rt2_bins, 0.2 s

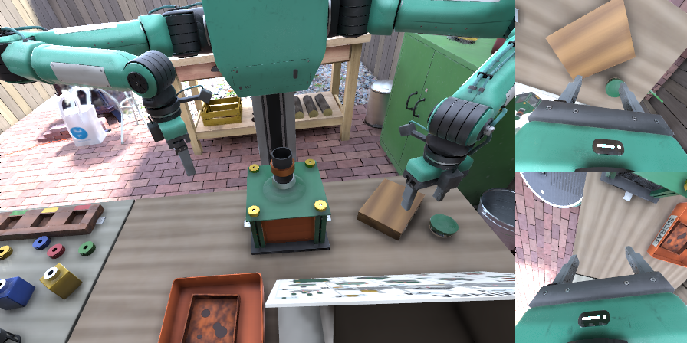R 426 -231 1029, 1 0 -100, 88 47 0, 90. L 513 320 912, -1 1 -100, -22 97 1, 72. Base. Camera 912 -6 1392, -75 -8 -65, 0 99 -12

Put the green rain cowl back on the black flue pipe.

0 128 128 128 128 128 128 46 139 153 116 127 127 148 89 128 128 128
